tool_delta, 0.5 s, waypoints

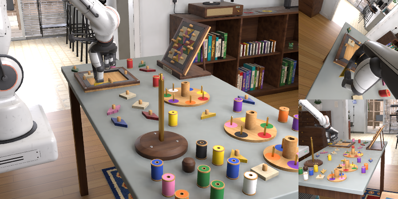R -205 431 1277, -1 100 3, -25 -3 97, 0, tips 24 50 154, 26 78 157, 9 64 89, -14 62 79, -31 59 73. Base. Camera 1246, -1 37 93, 100 1 0

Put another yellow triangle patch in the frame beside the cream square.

R513627504498501470500t501506498i501494497m500500500r500500500l501499501 B500501500
